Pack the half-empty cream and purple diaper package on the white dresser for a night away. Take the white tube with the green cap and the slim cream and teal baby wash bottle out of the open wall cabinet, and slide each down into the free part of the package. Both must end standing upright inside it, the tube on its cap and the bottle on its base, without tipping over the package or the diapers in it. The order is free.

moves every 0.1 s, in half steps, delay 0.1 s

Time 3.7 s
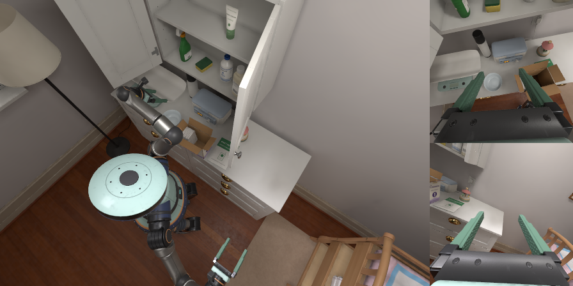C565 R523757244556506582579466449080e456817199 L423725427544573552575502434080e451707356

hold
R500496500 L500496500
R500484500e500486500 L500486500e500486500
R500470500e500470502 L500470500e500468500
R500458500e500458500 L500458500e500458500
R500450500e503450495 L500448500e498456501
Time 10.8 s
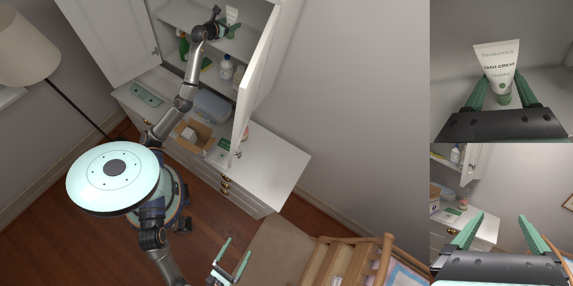C565 R523727244556506582579466449080e456786199 L522652476564526572575500434051e463688387

hold
L500500500500500500495
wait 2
L490490489
R499500504 L481482477
R489506528499496506500 L466484461
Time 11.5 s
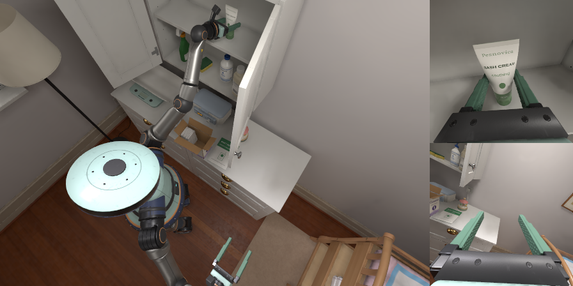C565 R523727245556506582579466449080e456786199 L520650473564526572575500434050e463687385

R478512559499490512500 L455492448
R472518584498486516500 L442496433
R467520597498484518500 L434498425
R464520600498484518500 L428502421
R464520602498484518500 L428512430498504501500
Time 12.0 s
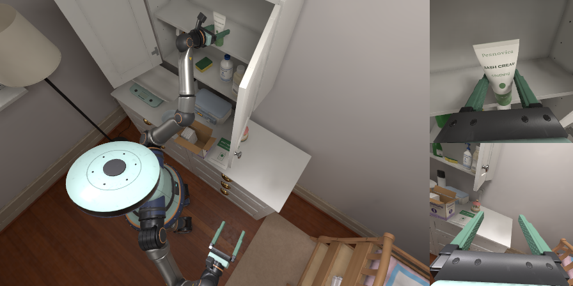C565 R516732266544515588589477460080e457784198 L504649456564525572575500434050e466687364

R465518603498484518500 L434542456493514503500e494500455
R465518605498482518500 L440572486491522504500
R465518605498484518500 L447590506489526504500
R465518603500484518500 L452594513489528504500
R465518603500484516500e561490537 L454594514489528504500
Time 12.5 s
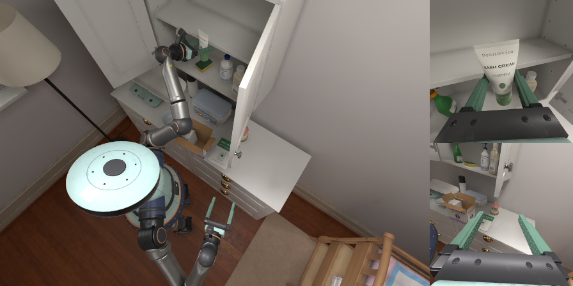C565 R506737294527524593596493474080e467777198 L489667451576531557561496421050e463685359

R467518603501484515500e567500555 L460594513489530504500
R467518603499484514500e569504566 L466596504489530504500
R467520605498486516500 L469602491489532504500
R469518604501486515500 L478600472486532505500e475482527
R469518604501486515500 L485598458486532505500e468478513
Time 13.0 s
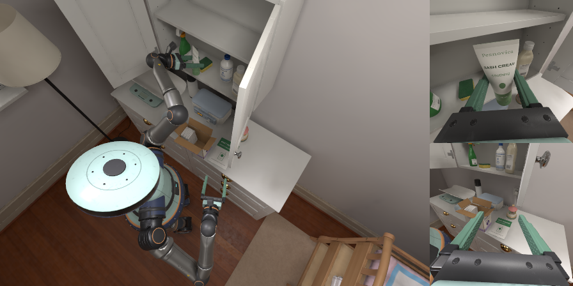C565 R498742322510526596599507488080e484778216 L480694451588538530536489407050e458680369

R467518603501486515500 L493594443487530503500e463476501
R469518604501486513500 L499590436489530504500e475484500
R469520606501486513500 L502588429488530505500e489494502
R472518602501486513500 L504584429488526505500e486490499
R471518604502486511500 L508582422489526504500e488492497
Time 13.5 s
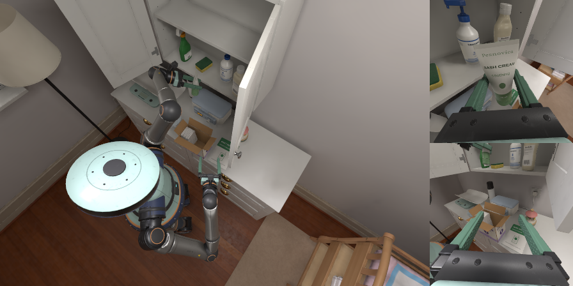C565 R490747349493526596598520501080e492781240 L480719434591542501511479403050e452676369

R471518604502488511500 L509576418489526504500e502500499
R471518606502488511500 L513574419489526504500e511506498
R473518605502488511500 L515572419491524504500e495498497
R474518601504488509500 L515568419491522504500e495498497
R474516593504490507500 L513560421491522502500e509504498
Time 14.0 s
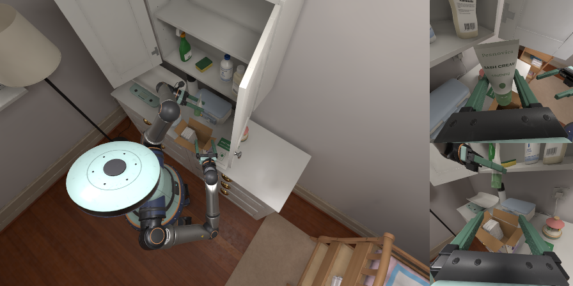C565 R482752377479523595595530514080e491782264 L484738411587543477490470405050e452676368

R480514577503492507500 L511550435493518503500
R486510558501494504500 L509536455495512503500
R493504531501498502500 L504518476498506501500
L500504492
R502500500
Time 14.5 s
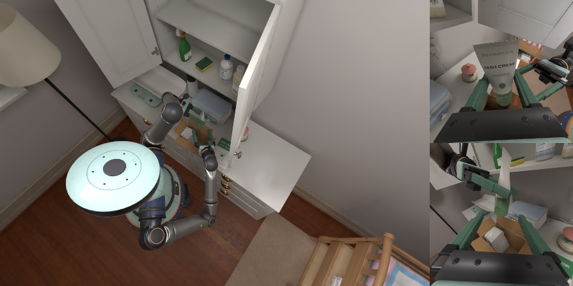C565 R478754390474521594593533518080e488781274 L486747401584543467481467408050e455678367

hold
hold
hold
R493504519500496502500
R486510542501492504500
R481512555
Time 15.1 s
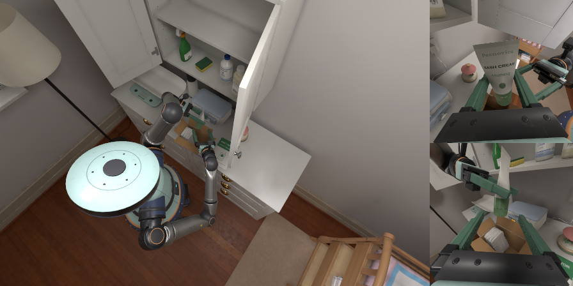C565 R478755392472520594592534520080e487780278 L486747401584543467481467408050e454678367

R481512555500496502500e493482539
R485508546e504474528
R493506531e509474514
R496504516500500500500e505486505
Re501496502
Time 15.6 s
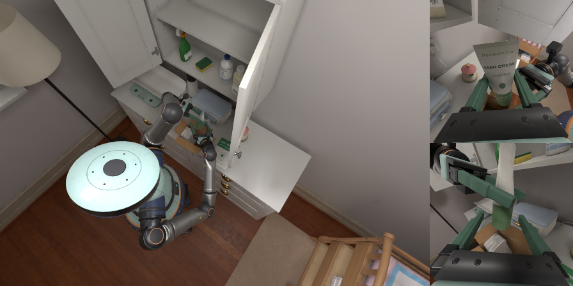C565 R474758404469520593591536522080e487775284 L486747401584543467481467408050e454678367

R498500500
R500500500500500500495
hold
R500500500500500500495
hold
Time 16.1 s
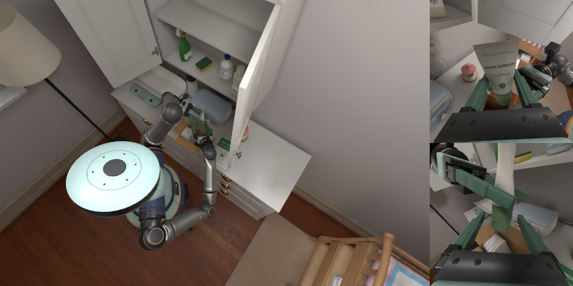C565 R474758405469520593591536523072e487775284 L486747401584543467481467408050e454678367

R500500500500500500495
hold
R500500500500500500495
hold
R498500500500500500495
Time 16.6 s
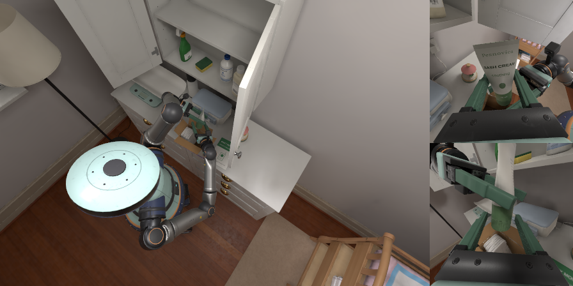C565 R474758405469520593591536523062e487775284 L486747401584543467481467408050e454678367

hold
R500500500500500500495
hold
R500500500500500500495
R500500500
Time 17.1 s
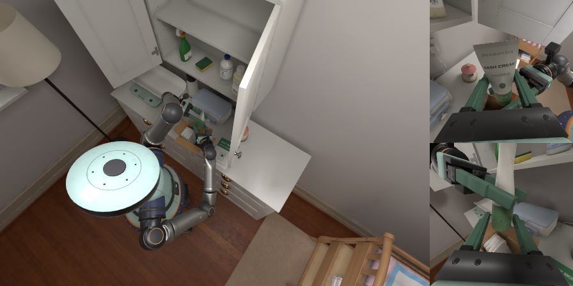C565 R474758405469520593591536523048e487775284 L486747401584543467481467408050e454678367

R500500500500500500495
hold
R500500500500500500495
hold
R500500500500500500495
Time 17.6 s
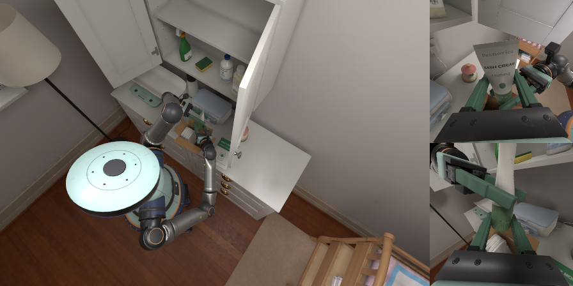C565 R474758405469520593591536523038e487775284 L486747401584543467481467408050e454678367

hold
hold
hold
L500500500500500500529
hold
hold
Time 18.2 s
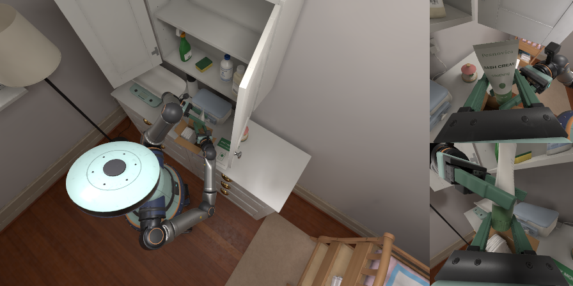C565 R474758405469520593591536523038e487775284 L486747401584543467481467408063e454678367

hold
hold
hold
L485492505
L459478515
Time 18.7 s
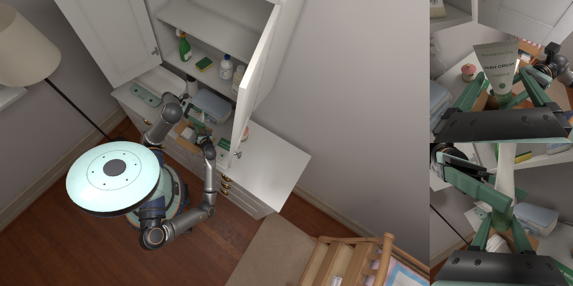C565 R474758405469520593591536523038e487775284 L484746401584543467481467408079e454677368

L436466526498500501500
L427458530497500505500
R502502499500500498500 L445462522493498513500
R506506493501502494500 L482472508487496522500
R509512488502502492500 L509480496481494528495e513504464
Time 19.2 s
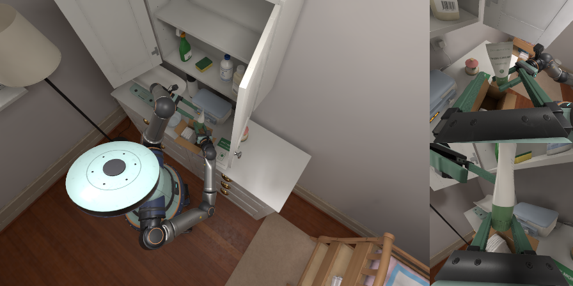C565 R474758404470520593592534522038e488776284 L471737407581549466486460409079e448674370

R510514486502502490500 L520486492480492532500e505500460
R510516486501504488500 L520486492480492532500e510504465
R510518486501504488500 L520486492480492532495e507504471
R513520487501504488500 L523490491481492530500e504504476
R511522486501506486500 L523490491482492531495e507506481
